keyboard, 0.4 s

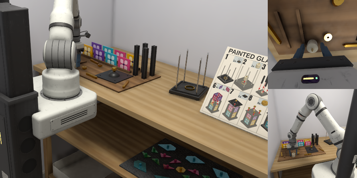R -289 590 1703, -1 100 0, 74 0 -68, 56. Base. Camera 626, 2 39 92, 100 -6 0

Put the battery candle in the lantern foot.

> x30
